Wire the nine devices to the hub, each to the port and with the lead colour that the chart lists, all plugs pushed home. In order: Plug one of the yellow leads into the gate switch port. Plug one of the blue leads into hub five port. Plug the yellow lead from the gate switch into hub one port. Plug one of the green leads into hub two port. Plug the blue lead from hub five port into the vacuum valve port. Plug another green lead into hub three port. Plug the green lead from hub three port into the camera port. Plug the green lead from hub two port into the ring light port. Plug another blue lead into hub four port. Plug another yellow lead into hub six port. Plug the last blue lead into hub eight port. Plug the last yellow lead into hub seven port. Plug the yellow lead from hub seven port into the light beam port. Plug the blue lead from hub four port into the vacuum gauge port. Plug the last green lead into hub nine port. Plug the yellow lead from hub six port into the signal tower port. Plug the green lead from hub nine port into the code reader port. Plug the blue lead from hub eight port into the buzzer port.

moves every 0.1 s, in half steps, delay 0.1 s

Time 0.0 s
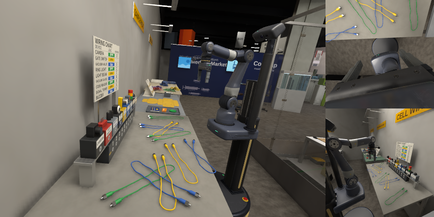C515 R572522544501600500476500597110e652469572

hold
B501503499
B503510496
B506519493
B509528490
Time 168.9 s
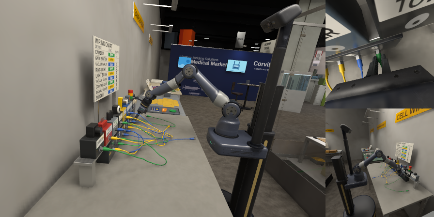C515 R453609552452588501502500600012e546506531

R492494499500500504500
R500498500500500502515
R502498500500500502512
R504500500
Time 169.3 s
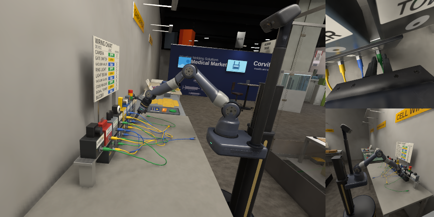C515 R452609552452588501502500600022e546505530

R504498500
R506494499
R516478500
R528458500500504500500
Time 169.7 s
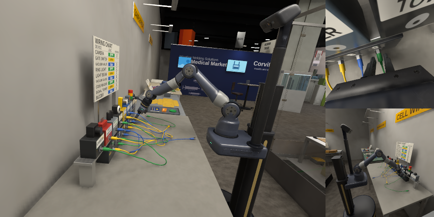C515 R453608552452587501502500600024e546505530

R546450498500518500500
R560456496500532500506
R562474496498544500500
R556494497498550500500
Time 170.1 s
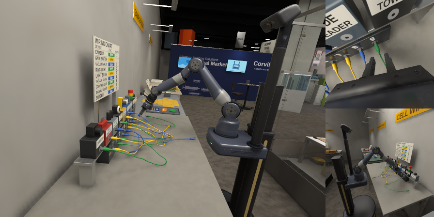C515 R462599552452587508516500599029e554495527

R554502497500550500500
R552502497500550500500
R556502497500554500500
R560500496500558500500
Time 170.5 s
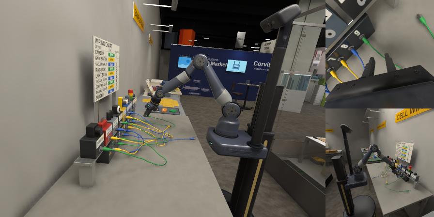C515 R474599552458587524551500586030e559489522

R570502495500564500500
R580502494500572502500
R584504494500576502500
R588504493500580500500
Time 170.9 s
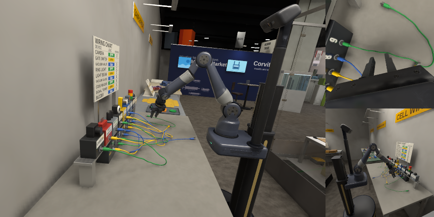C515 R491600550476587543588501547030e562486517

R588506493500580500500
R592508491500580500500
R584512492500572498500
R572516495500564498500
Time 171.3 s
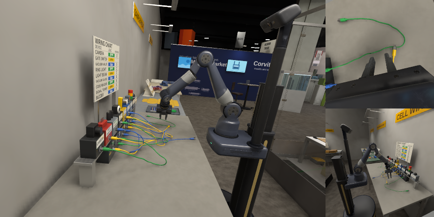C515 R510601549504587550600501490030e563485513

R557524501500548498500
R539526507500530500500
R521516505500514500500
R508506503
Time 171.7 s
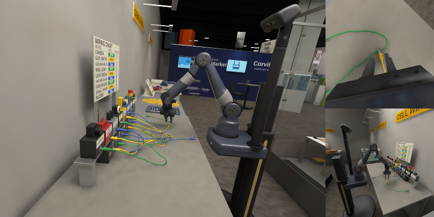C515 R521606549520586546592500460030e561487515

hold
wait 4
R500500502
hold
hold
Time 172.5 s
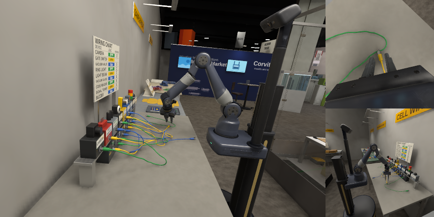C515 R521606549520586546591500460030e560487515

hold
R500522504498504500493
R501544506498506500500
R501544506500504500500
R500528502
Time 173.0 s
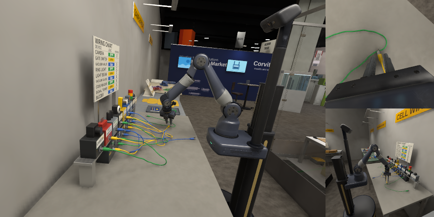C515 R521611550521587545590500457023e557490516

R500518500
R502514500
R502512500
R502508500
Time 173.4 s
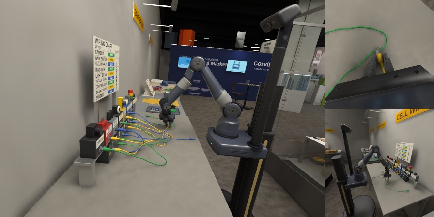C515 R521616550522587545590500457023e554493517

R500504500
hold
hold
R502500500500500500477
hold
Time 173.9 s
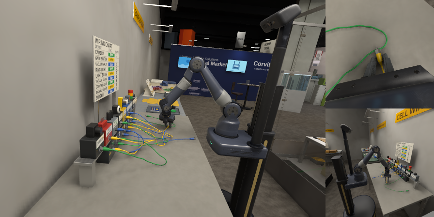C515 R521618550522587545590500457023e553494517

hold
hold
hold
hold
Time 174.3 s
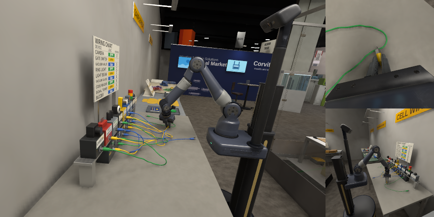C515 R521618550522587545590500457012e553494517

R500472502
R497446504500492500500
R477434513500470502500
R456436522500446500500
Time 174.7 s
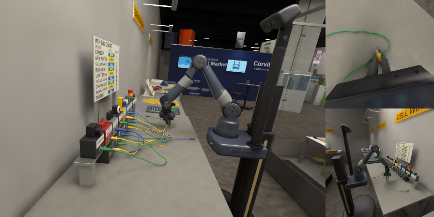C515 R519610551519587546592500462012e556491516

R439450528500430500500
R431462531500420500500
R429468529500416500500
R429468525498416500500
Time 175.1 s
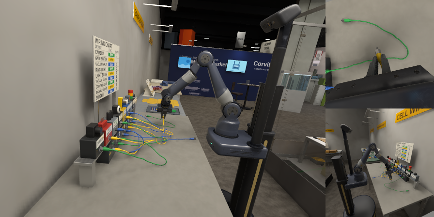C515 R506600557493587549599499515012e564484517

R433470525498420500500
R438472522500424500500
R446474519500432502500
R454476516500442500500
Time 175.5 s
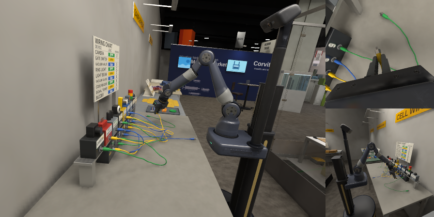C515 R491594561467588535574500568012e568483522

R460478515502446500500
R459480513502446500500
R457480513500444500500
R451480512500442498500
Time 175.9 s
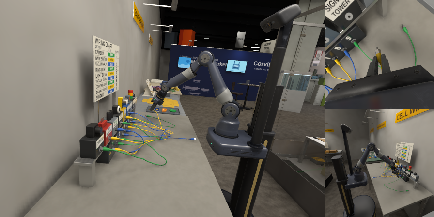C515 R481590565456588520541500591012e569483527

R431480513500446498500
R415482511500452500500
R420488508500470500500
R438494504
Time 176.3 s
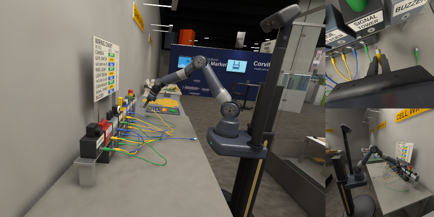C515 R465586567453588502504500600012e562490533

R468498500
R492498499
hold
hold
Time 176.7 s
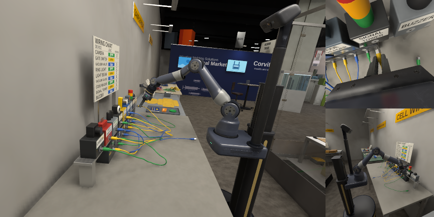C515 R459586567453588501503500600012e557495535

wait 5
R498498500500500502500
R492498501
R488498501
R488500500
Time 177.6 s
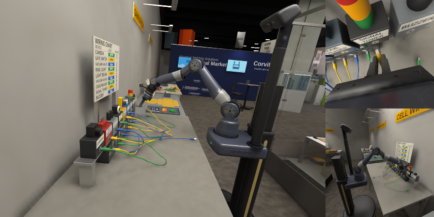C515 R458586567452588501503500600012e556496535

R488500500500498502500
R488496500
R488496501
R488496500
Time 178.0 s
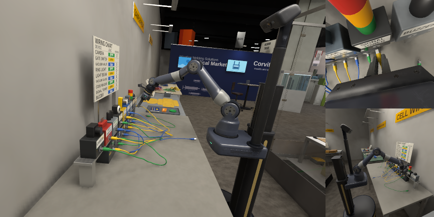C515 R455586567452587501502500600012e554498535

R486496500
R484496500500500504500
R484496502
R486494502
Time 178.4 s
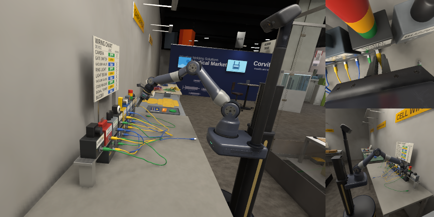C515 R453586567452588500502500600012e553500535

hold
hold
R496496500
R502498500500500502514
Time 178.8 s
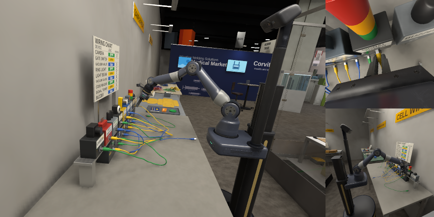C515 R453586567452588500502501600012e553500536

R504498500500500500512
hold
hold
R506494501
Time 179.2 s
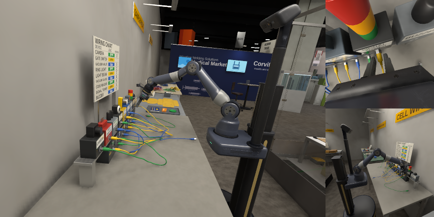C515 R453586567452588500502500600024e553500535

R516476500
R529460504
R544470527500504500500
R555494554500508500506
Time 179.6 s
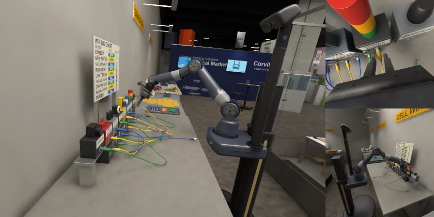C515 R456581568452588501502500600024e556496535

R558526575500512502500
R555552588500514502500
R552564592500516502500
R550566592500516502500
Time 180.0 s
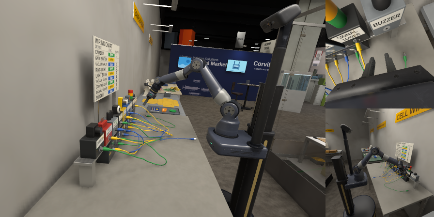C515 R467586583451587504510500600030e561495541

R543562583500514502500
R533560570502510500500
R516552546502508500500
R502544528
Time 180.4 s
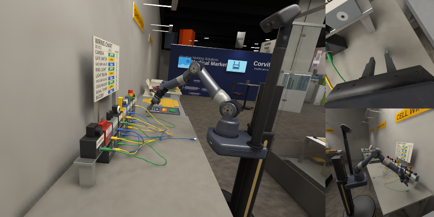C515 R476600601451587509520500598030e561502551

R498524512
hold
hold
hold
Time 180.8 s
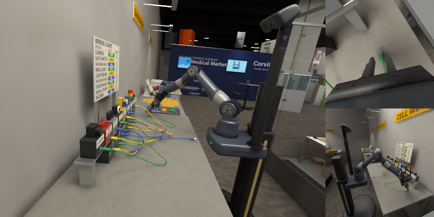C515 R476607606451587511522500598030e559506555

hold
hold
R498522502500502500493
R497544504500504500500
R498542502
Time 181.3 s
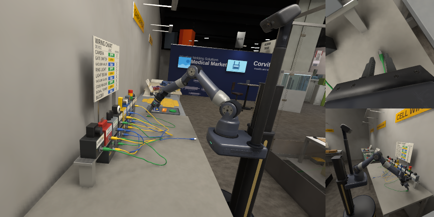C515 R476608606451587511522500597029e558507555

R502528500
R502518500
R502514500
R502510500
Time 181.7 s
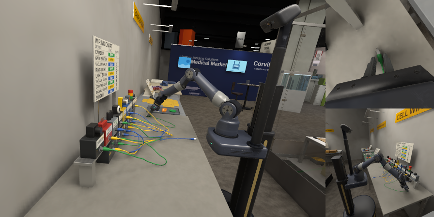C515 R476616606452587512524500597023e556511557

R502510498
hold
hold
hold
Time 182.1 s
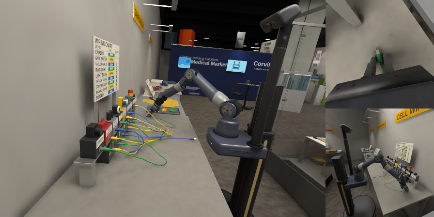C515 R476618606452587512523500597023e556512557

R502500500500500500477
hold
hold
hold
hold
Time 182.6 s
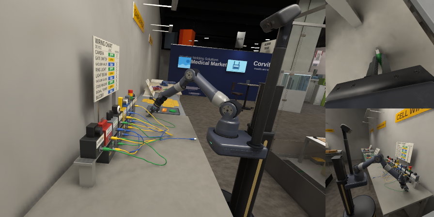C515 R476618606452587512523500597013e556513557

hold
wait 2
R502472500
R502444498
R501416490500498500500
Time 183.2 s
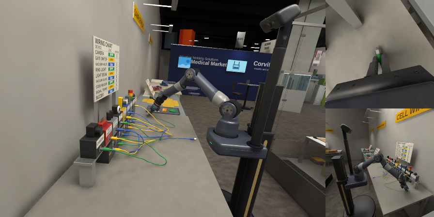C515 R476614606451587512524500597012e556511557

R501404478500496500500
R498392456500494500500
R497398432500492498500
R497416410500492498500
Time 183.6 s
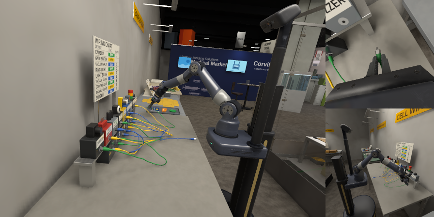C515 R475593599451587510520500598012e562500550

R494432392498490500500
R493448384498490500500
R493456382500490498500
R493464378500490498500
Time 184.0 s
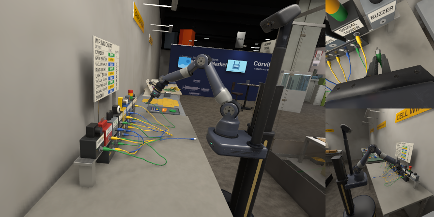C515 R474579576451587507514500599012e567488537

R493474378500490498500
R491502382498490498500
R487532397498490498500
R465548432500492500500
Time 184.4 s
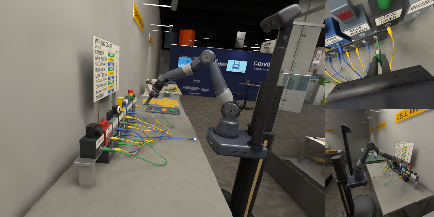C515 R472576552452588504507500600012e570482524

R445548465500494500500
R438530488
R445510497
R470500500
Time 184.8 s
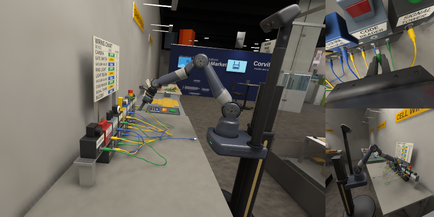C515 R460586542453588501503500600012e560488522

hold
R502496502
hold
hold
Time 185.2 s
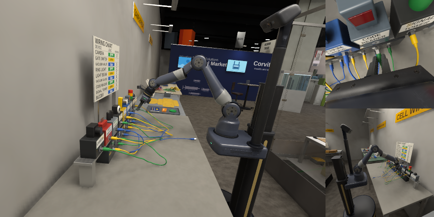C515 R458586542452588501503500600012e558491523

R498498502
R492498501500498500500
R490498501
R490496501
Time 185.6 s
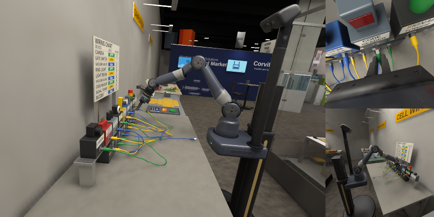C515 R457586542453588501502500600012e557491523

R490498501500500502500
R490498499
R488496500
R486494502
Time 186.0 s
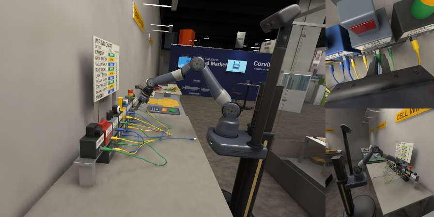C515 R454586542452588501502500600012e555493523

R484494502500500504500
R482494500
R482494500
R484492502
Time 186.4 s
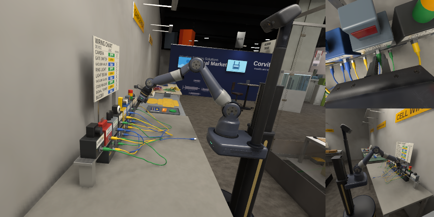C515 R452586542453588501502500600012e554494523

hold
hold
R494494501500500504500
R500496500500500502514
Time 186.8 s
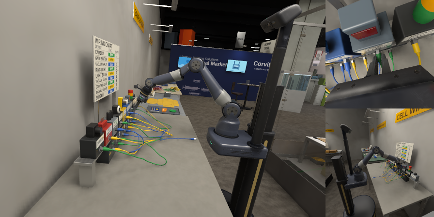C515 R452586542454589501502500600012e553495523

R502498500500500500512
hold
hold
R504494501
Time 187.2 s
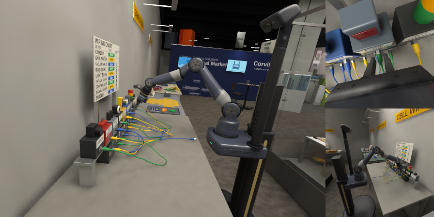C515 R452586542454589501502500600024e553494523

R514478500
R526464499
R546460498500500502500
R566472500500500502506
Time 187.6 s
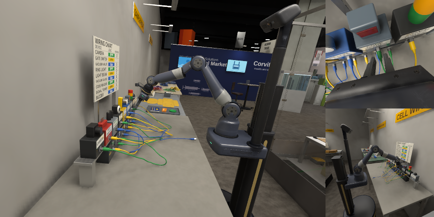C515 R456581542453588501502500600024e557491523

R583500500500500502500
R592528496500500502500
R586538497500500504500
R576536498
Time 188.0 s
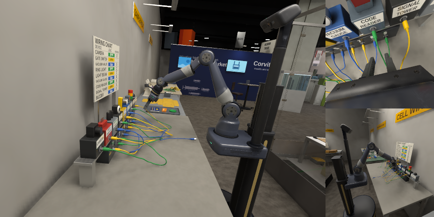C515 R471581542452588501502500600030e568483521

R560528498498500502500
R548522498
R526512501500500500500
hold
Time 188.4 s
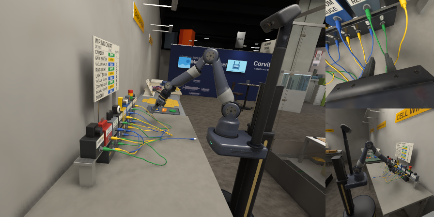C515 R485588542450586501502500600030e574479521

R502500500
hold
B500499500
R500498500 B500492500
B500480500
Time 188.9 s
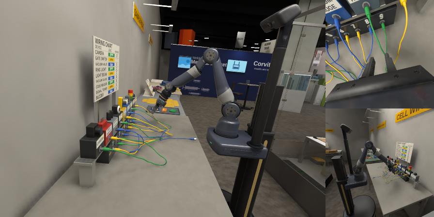C515 R486588542450587501502500600030e575479521

B501465500
B501453501
B501446501
B501442501
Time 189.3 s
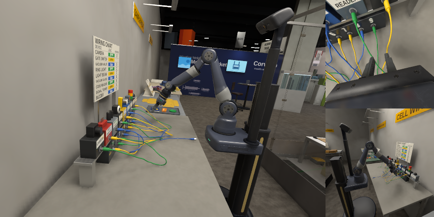C515 R486588556450587501502500600030e575479535

B501440501
B501446501
B501454500
B501464500
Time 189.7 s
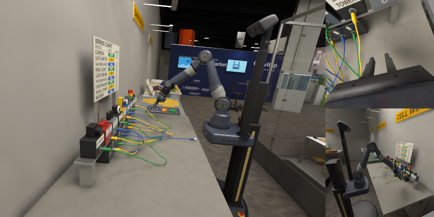C515 R486588581450587500501500600030e575479560

B501476500
hold
hold
hold
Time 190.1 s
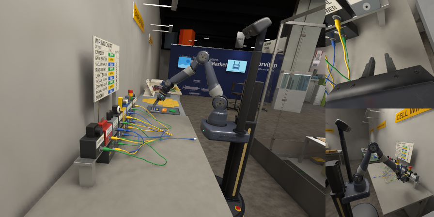C515 R485588592450587500501500600030e575479571

hold
R502500500500498500500
R510500485500486500500
R522502467500470500500
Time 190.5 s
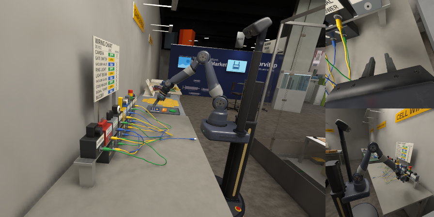C515 R486588591450587501501500600030e575479571

R534506450500454500500
R542508434500442500500
R551508421500430500500
R556510415500420500500
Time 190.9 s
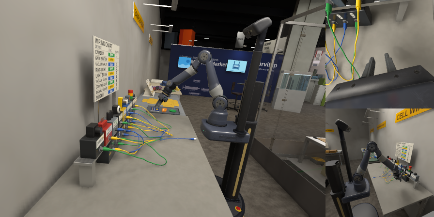C515 R492590581452587485469500595030e577478570

R560510412500418500500
R562510412500418498500
R564510414500418498500
R566512413500416498500
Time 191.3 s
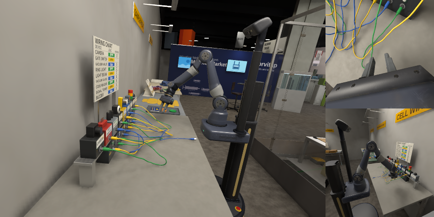C515 R505592562469587461421500561030e578477568

R565512418500418500500
R565512422500418500500
R567512421500418498500
R567512423500418498500
